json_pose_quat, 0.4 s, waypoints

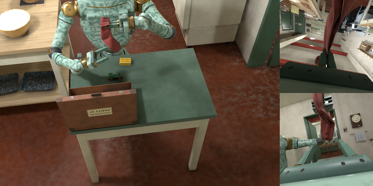R 489 -33 268, -1 92 40, 100 1 0, 78. L 500 -8 487, 0 -100 0, 100 0 0, 4. Base. Camera 1883 31 1542, -64 6 -77, 12 99 -2
{"right": {"position": [0.489, -0.033, 0.268], "rotation": [0.593, -0.384, -0.391, -0.590], "gripper": 0.078}, "left": {"position": [0.500, -0.008, 0.487], "rotation": [0.499, 0.500, 0.502, -0.499], "gripper": 0.004}, "base": [0.000, 0.000, 0.000]}

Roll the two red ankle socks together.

{"right": {"position": [0.486, 0.010, 0.286], "rotation": [0.596, -0.382, -0.386, -0.591]}, "left": {"rotation": [0.500, 0.501, 0.502, -0.498], "gripper": 0.000}}
